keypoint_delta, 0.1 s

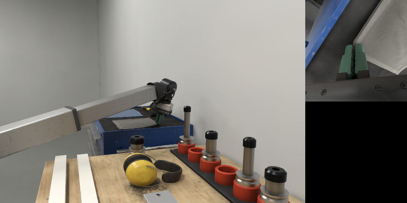R 34 276 1272, -23 97 12, -91 -26 34, 4. Camera 369, 0 14 99, 100 0 0

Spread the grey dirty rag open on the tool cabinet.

R514510497496499502489495506
